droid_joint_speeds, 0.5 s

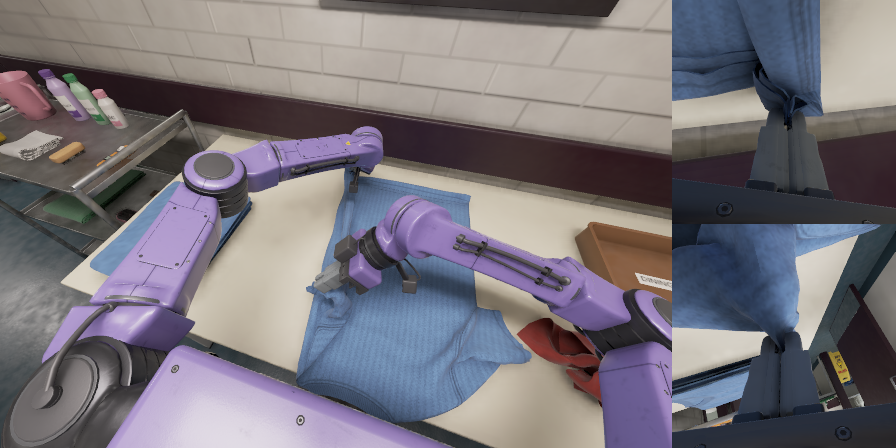R joints 75 27 106 120 -58 -76 13, 304 103 126, -28 62 -73, -96 -19 21, 5. L joints 95 17 74 61 -97 -77 71, 743 150 62, 60 24 -76, 0 96 29, 4. Torso joints 625. Base. Head 17 52. Camera 122 23 555, 59 18 -78, 29 -96 0

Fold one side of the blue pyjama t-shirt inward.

[0.24, -0.66, -0.17, -0.40, -0.32, 0.06, 0.40, 0.93, -0.01, 0.24, 0.08, 0.12, 0.10, 0.14, -0.12, 1.00, -0.001, 0.000, 0.000, 0.000, 0.00, 0.00]
